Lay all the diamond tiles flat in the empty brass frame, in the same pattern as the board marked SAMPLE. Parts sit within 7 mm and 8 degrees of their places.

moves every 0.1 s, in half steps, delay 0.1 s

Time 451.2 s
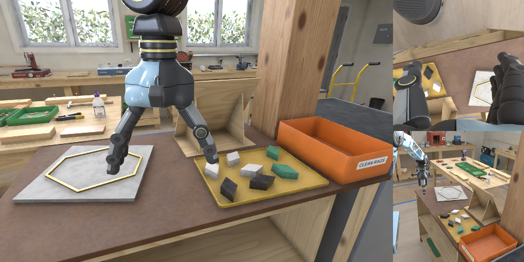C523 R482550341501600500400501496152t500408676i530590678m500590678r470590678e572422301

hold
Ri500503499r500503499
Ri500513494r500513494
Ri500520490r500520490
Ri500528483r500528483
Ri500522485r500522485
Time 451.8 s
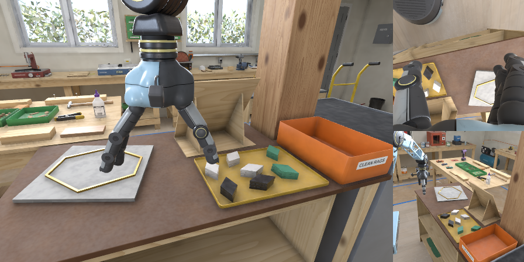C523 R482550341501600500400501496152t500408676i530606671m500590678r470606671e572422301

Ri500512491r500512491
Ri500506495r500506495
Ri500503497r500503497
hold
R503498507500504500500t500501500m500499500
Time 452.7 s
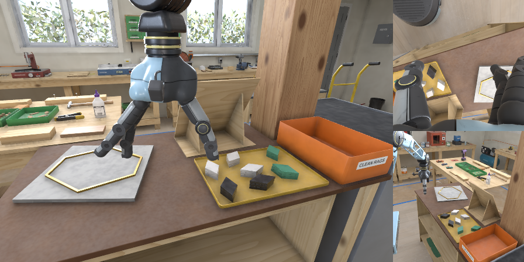C523 R484548346500600501400500507151t500411677i530621661m500585680r470621661e573422301

R522472575505548504500t500503499m500498499
R525470582504552505500t500504499m500497499
R525470585504552505500t500504500m500496500
R524470584504552505500t500504500m500496500
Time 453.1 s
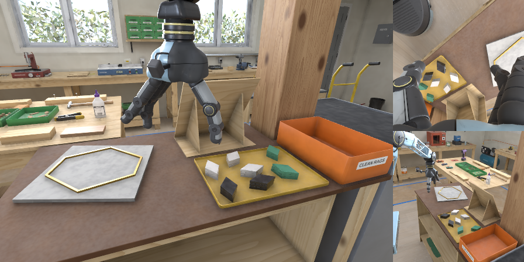C523 R488542363498600504410497543144t500415676i530620661m500582678r470620661e575421302

R523470581504552505500t500504500m500495500
R525470582504552505500
R526470583503552507500t500503500m500496500
R526470583503552507500t500505500m500496500
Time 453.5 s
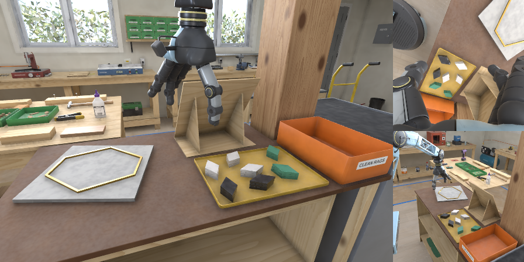C523 R494536381496600507434492575134t500420676i530620661m500577678r470620661e576422304

R525470582503552507500t500503500m500496500
R522470582503552507500t500505500m500496500
R525470582503552507500t500502500m500496500
R526470583503552510500t500505500m500496500
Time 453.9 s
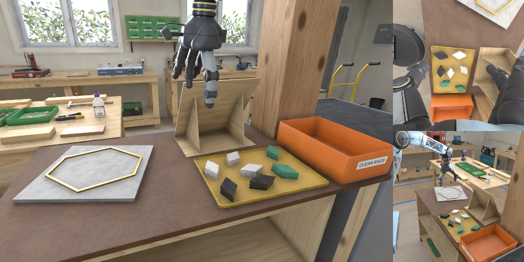C523 R499529399495599510469489594125t500424676i530620661m500572678r470620661e575424309

R525470582503552510500t500507500m500496500
R525470582503552510500t500510500m500495500
R523470581500552510500m500495500
R525470582500552510500t500507500m500495500
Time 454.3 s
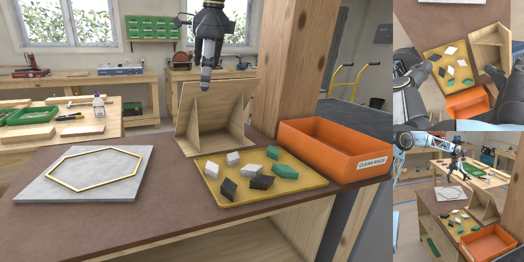C523 R505522417493599514510487599112t500432676i530620661m500567678r470620661e574426314

R525470585502552511500t500505499m500495500
R524472584502550511500t500499499m500495500
R525470582501550513500t500500499
R525472582501552513500t500501500
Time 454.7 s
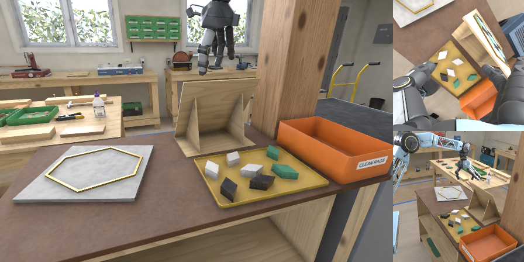C523 R510516435491598517548489587102t500436676i530620661m500561678r470620661e571431322

R526470583501552513500t500505500i500503497m500490500r500503497
R525470582501550513500t500513501i500500499m500478499r500500499
R525472582499550514500t500500501i500505496m500501500r500505496
R523474578499548514500t500498500
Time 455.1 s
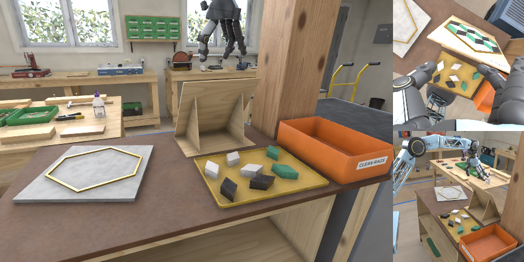C523 R515509453489597521579496561082t500442676i530617663m500547678r470617663e569438331

R520476568499542512500
R516480553500532510500i500505496r500505496
R512486538500524507500
R509490521499514504500
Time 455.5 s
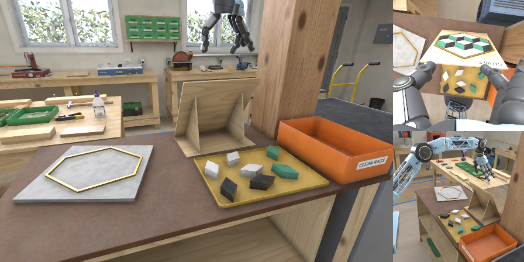C523 R519505466487597523593503538097t500438676i530623659m500559678r470623659e568446342

R503498510
R500500503502500501500
hold
Rt500502500
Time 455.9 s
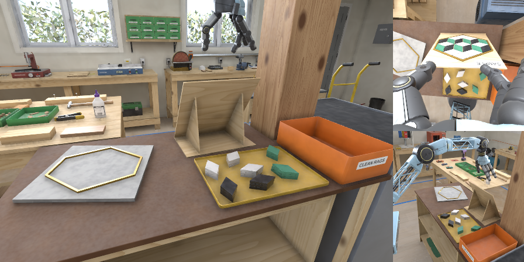C523 R520504469487596523595505531098t500438676i530625657m500559678r470625657e568449345

R507502493m500499500
R520506482t500507500i500497502m500492500r500497502
R539508469498500499500t500501500i500499500m500498500r500499500
R558516458497502498500t500503500i500501499m500497500r500501499
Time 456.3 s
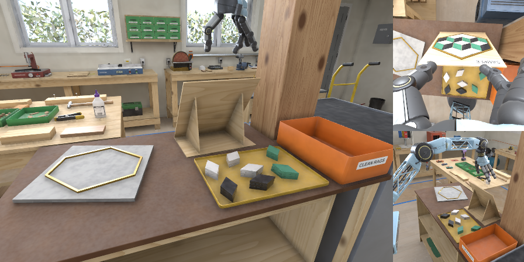C523 R523505467487596523595505532091t500441676i530623658m500556678r470623658e569446342

R576524446495502496500t500502500m500497500
R590526434495500496500m500496500
R599528428495500496500t500503500m500495500
R600530427494500495500t500504500m500495500
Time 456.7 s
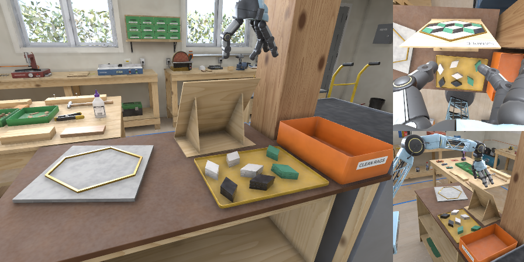C523 R540510454489597521595504531086t500443676i530625656m500552678r470625656e577434330

R600530427492502497500t500504500m500495500
R599530428492502497500t500505500m500495498
R600530427494500495500t500505500m500495496
R600530427494500495500t500505500m500496496
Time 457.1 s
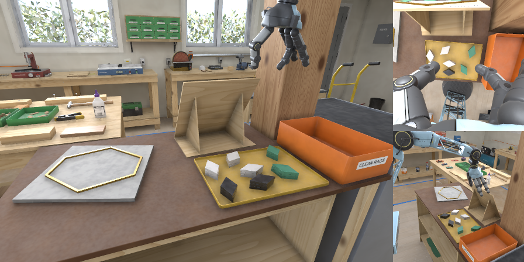C523 R562517437490598517595504530075t500448676i530625656m500546677r470625656e587424316

R599530428494502495500t500505497
R599530428494502495500t500505495
R599532428494500495500t500506500i500497503m500491498r500497503
R600532427491500496500t500501498i500500501m500500499r500500501
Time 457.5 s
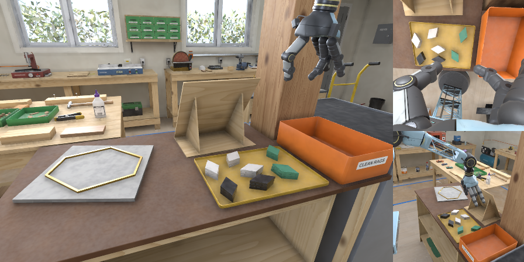C523 R581523423492599514596503529067t500453674i530625656m500543674r470625656e597417305

R599530428492502497500m500502500
R599530428494502495500
R600530427494500495500
R599532428494500495500t500500499
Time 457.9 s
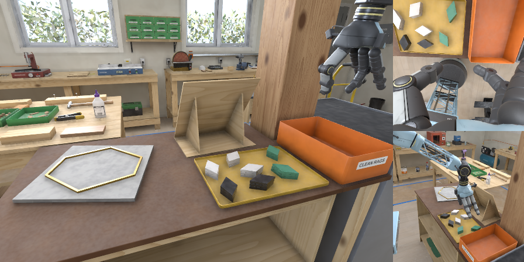C523 R605531405495599509596502529065t500454672i530624658m500543673r470624658e604414295

R599532428494502495500
R599530428494502495500
R599530428494500495500
R599532428494500495500
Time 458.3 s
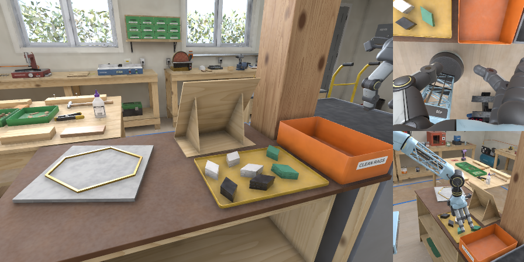C523 R626538388497600505596501528065t500455671i530624658m500543673r470624658e610412287

R594530432494502495500
R583526439494502495500
R564520452
R546514467497500498500
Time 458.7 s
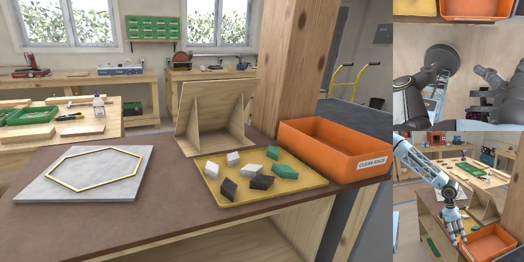C523 R645545374499600502596501528065t500455671i530624658m500543673r470624658e614411282

R528508481497500498500
R512504494
hold
hold
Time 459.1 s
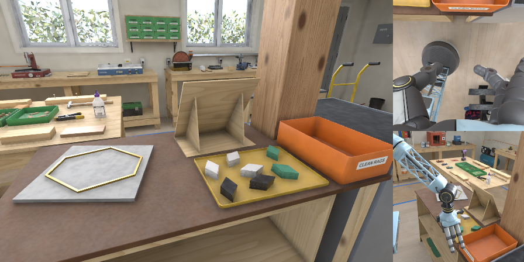C523 R650546370499600500596500528065t500455671i530624658m500543673r470624658e615411282

hold
B500500502
B500500508
B500500517
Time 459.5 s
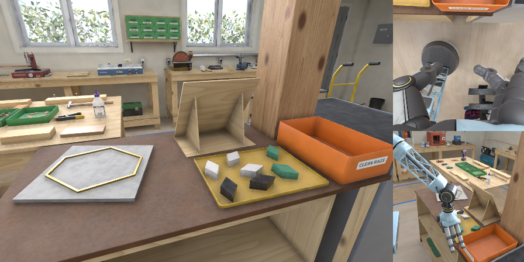C523 R650546370500600500596500528065t500455671i530624658m500543673r470624658e615411282

B500500526
R498500499 B500500534
B500500541
R497500500 B500500548
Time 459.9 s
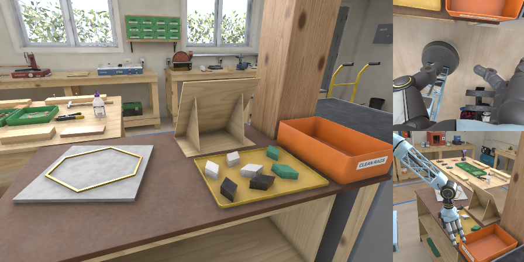C523 R639546373500600500593500536065t500455671i530624658m500543673r470624658e613411282

B500500555
B500500561
B500500566
B500500570
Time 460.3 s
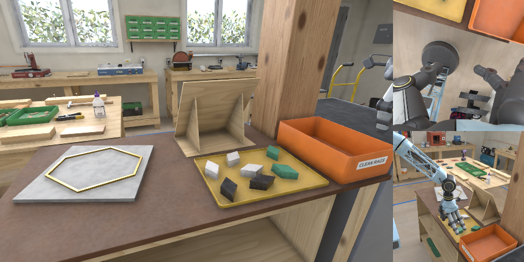C523 R618546376500600500586500552065t500455671i530624658m500543673r470624658e608411282

B500500573
B500500575
B500500577
B500500578
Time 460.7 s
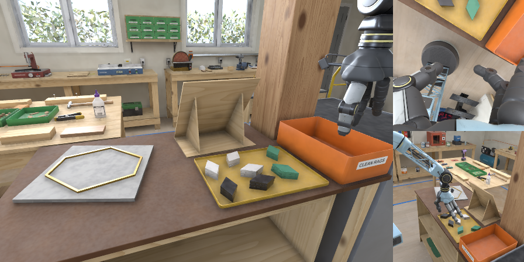C523 R590546374500600500572500569065t500455671i530624658m500543673r470624658e601411280

B500500577
B500500575
B500500573
B500500570
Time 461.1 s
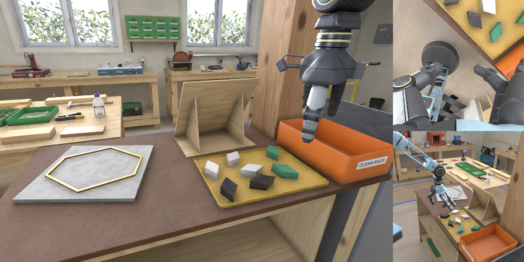C523 R562546365500600500554500584065t500455671i530624658m500543673r470624658e595411276

B500500566
B500500561
B500500555
B500500548
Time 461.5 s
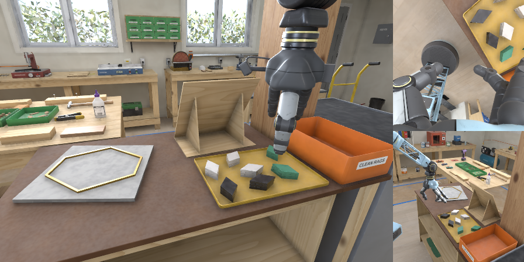C523 R541546353500600500537500593065t500455671i530624658m500543673r470624658e590411272

B500500541
B500500533
B500500526
R502500501 B500500517
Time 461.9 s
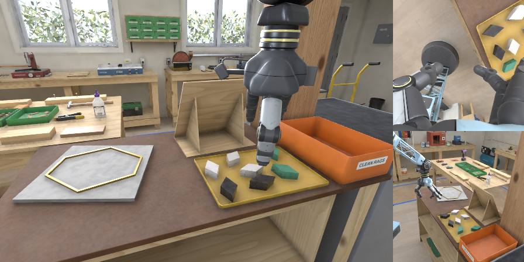C523 R529546344500600500526500597065t500455671i530624658m500543673r470624658e587411269

R503498502 B500500509
B504500502
B514500500
B528500499
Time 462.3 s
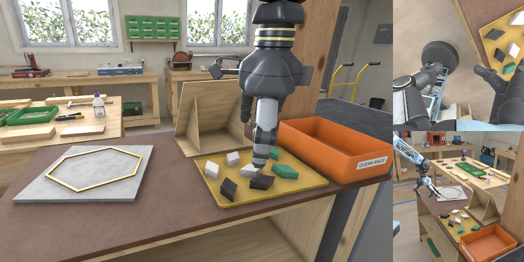C523 R527546342500600500523500597065t500455671i530624658m500543673r470624658e587411268

B540500499
R496502502 B550500499
B557500500
B561500500
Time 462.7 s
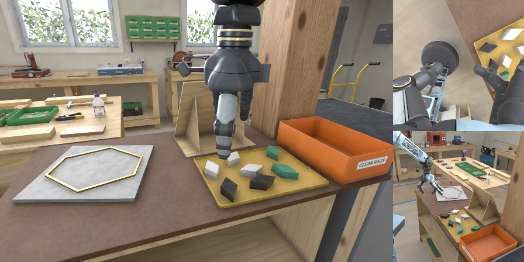C523 R510546351500600500523500597065t500455671i530624658m500543673r470624658e572411275

B561500500
B557500500
B550500500
B540500500
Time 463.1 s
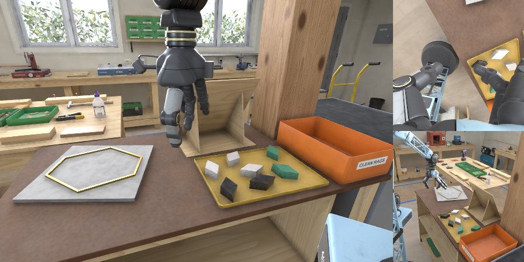C523 R487546363500600500523500597065t500455671i530624658m500543673r470624658e549411287

B528500500
B514500500
hold
hold
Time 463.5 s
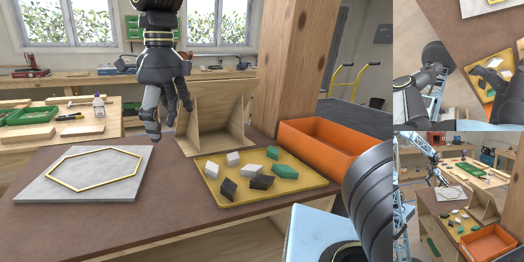C523 R478546368500600500523500597065t500455671i530624658m500543673r470624658e537411293

hold
hold
hold
R513500507t500500499m500499499
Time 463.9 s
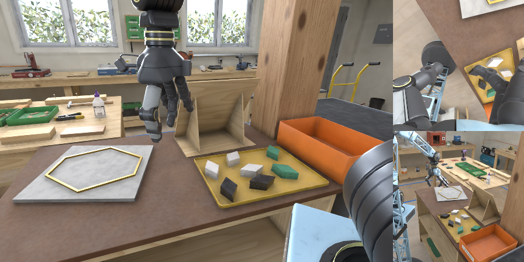C523 R478546367500600500523500597065t500455671i530624658m500543673r470624658e538411293

R526500519t500504494m500496494
R547500531t500505492m500495492
R561500542t500505492m500496492
R579500552m500496493
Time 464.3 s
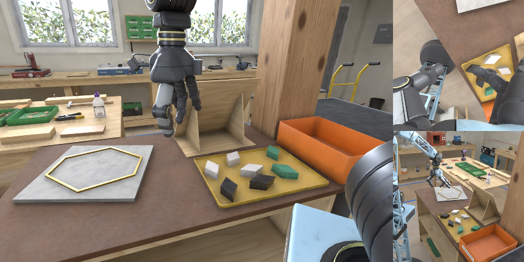C523 R486546372500600500523500597056t500459666i530624658m500538667r470624658e539411293

R590504560t500501497m500496494
R593514562t500501498
R590524563t500501497
R587538560501502498500t500502498
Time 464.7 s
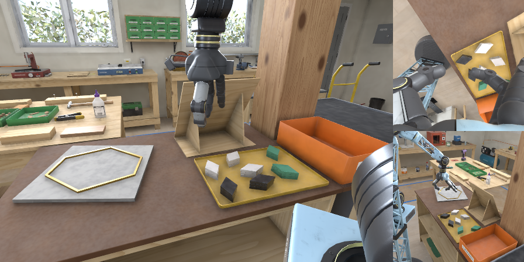C523 R505548385499600499523501597048t500462660i530624658m500534660r470624658e539411296

R585550556t500500503m500497499
R579560555t500504502i500498502m500491497r500498502
R574568551t500501500i500501499m500499500r500501499
R571576549t500501497m500503501
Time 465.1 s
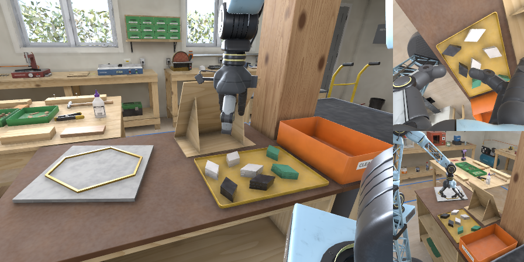C523 R523560397499600499524501597041t500464660i530623659m500529658r470623659e530414308

R568580546
R566582545i500502498r500502498
R563580543
R557574537
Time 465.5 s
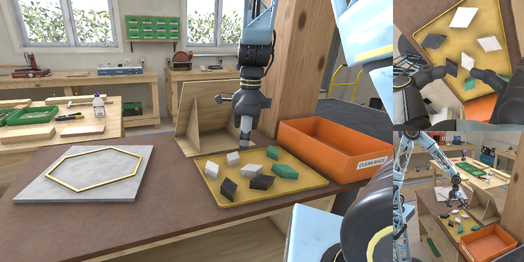C523 R538577407500600499524501597045t500464658i530623659m500533660r470623659e522422328

R548564532
R536548526
R525532516i500503497r500503497
R513516507
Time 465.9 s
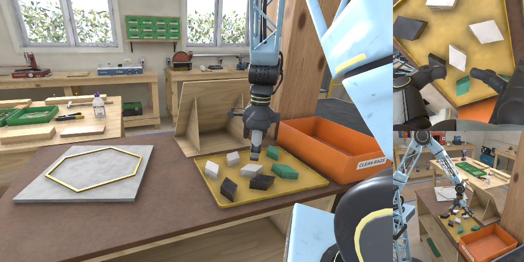C523 R548590413500600499524501597046t500464658i530623659m500533660r470623659e522430345

hold
hold
hold
hold
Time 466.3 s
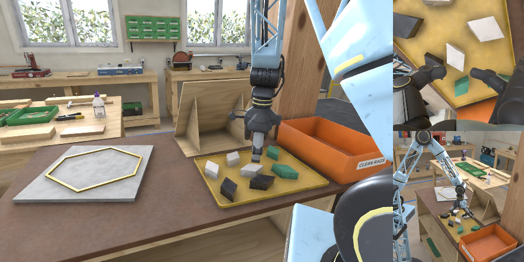C523 R549591413500600500524500597046t500464658i530622659m500533660r470622659e523431347

hold
R495520494
R489540487501500498500
R491542491
R498530496
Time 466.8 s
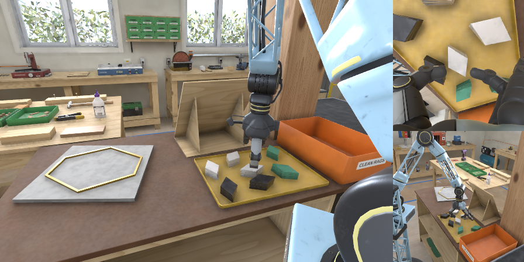C523 R547597412500600500524500597046t500464658i530622659m500533660r470622659e522433349

R500524497
R498524499i500502498m500499500r500502498
R500518500t500503500m500495500
R500510500
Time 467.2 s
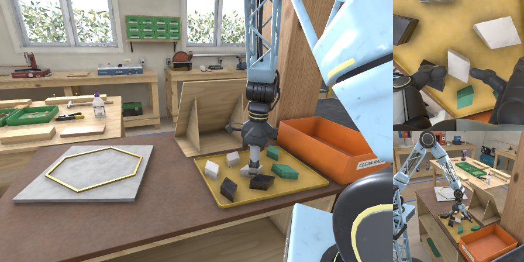C523 R547602412501600500524500597045t500464658i530622660m500533660r470622660e522436353

Rt500503500m500495500
Rt500505500m500501500
R500500500t500502500m500499500
Ri500499500m500498499r500499500
Ri500498502m500496499r500498502
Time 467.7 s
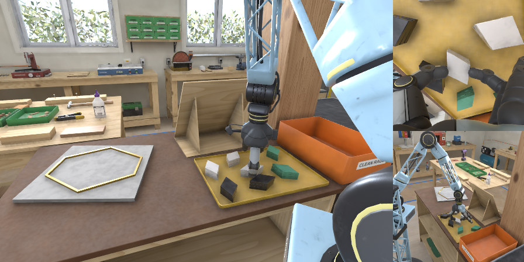C523 R547603412500600500524500597039t500468658i530621660m500530660r470621660e522436354

Rt500501499i500498502r500498502
hold
R500496500t500502499i500499500r500499500
R500492500
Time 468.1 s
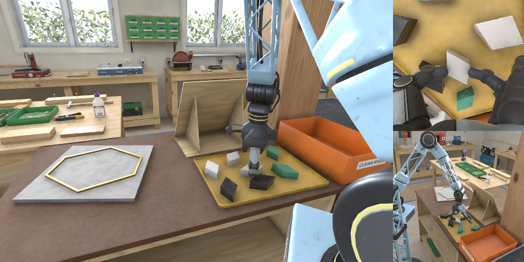C523 R547603412500600500524500597038t500467658i530618663m500529660r470618663e523436354

R500486500
R498482499500498500500i500495504r500495504
R486480495500492500500
R470480491500484500500
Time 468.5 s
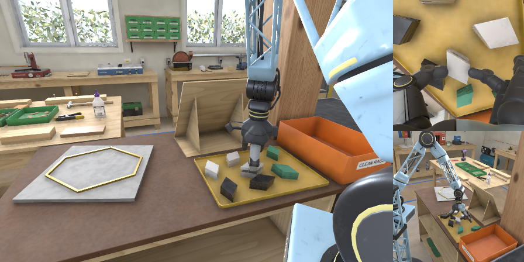C523 R547600412500600500523500597038t500467658i530614665m500529660r470614665e522435352

R446484483500472500500i500499501r500499501
R425488478500460500500
R407494475500448500500i500502499r500502499
R393498474500440500500i500502498r500502498
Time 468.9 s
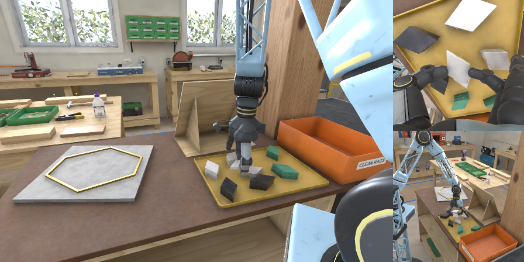C523 R534597408500600501498499600038t500467658i530613667m500529660r470613667e520431346

R384500480500438500500i500503497r500503497
R383500485500438500500
R383500487500438500500e462506485
R383498492499440502500
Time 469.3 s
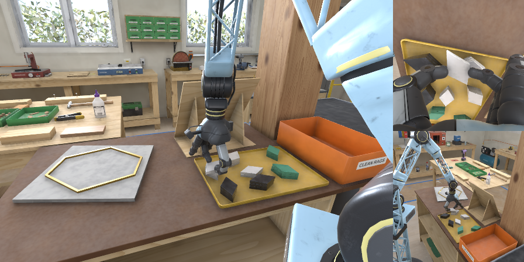C523 R509597404501600501452500588038t500467658i530611668m500529660r470611668e514431341

R382498499499440502500
R385500506500438500500
R383500512500438500500
R382500516499440502500
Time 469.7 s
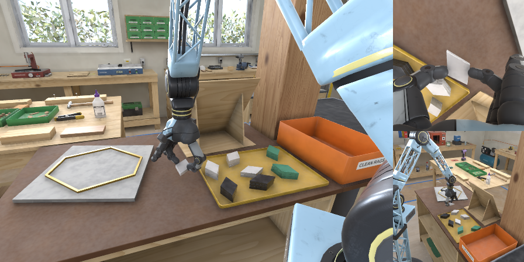C523 R483597405501600500417500556038t500467658i530610669m500529660r470610669e505433340

R386500524499438502500
R389500531500438503500
R388500535500440503500
R391498542502440501500
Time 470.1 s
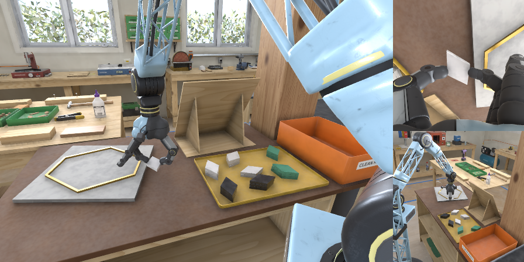C523 R458597411500600500401500512038t500467658i530610669m500529660r470610669e498440345

R393498549502438501500
R397500551500438503500e468552541
R400500556500440503500
R401500562502438501500
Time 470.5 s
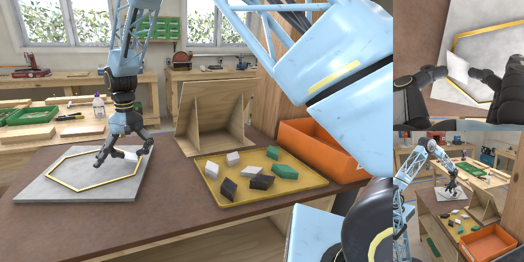C523 R435597421501600499406500465038t500467658i530610669m500529660r470610669e491450353

R405500567502438501500
R408500569500440503500
R419500565500446503500
R432500560502454504500
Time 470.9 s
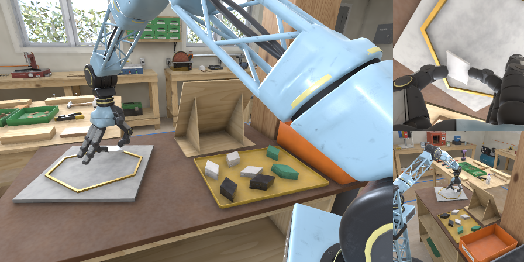C523 R414596436501600499432500427038t500467658i530610669m500529660r470610669e485467365

R450500545503466502500
R467498533502476501500
R484498515502488501500
R495500504
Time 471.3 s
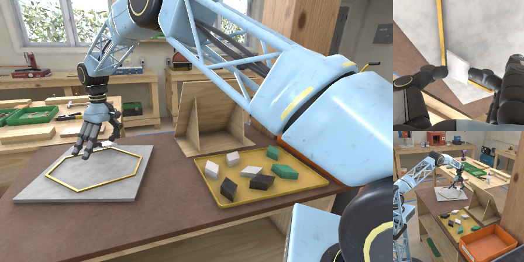C523 R404596445501600499452500413038t500467658i530610669m500529660r470610669e481481371

R500498500502500501500
hold
R502502501
R502510504
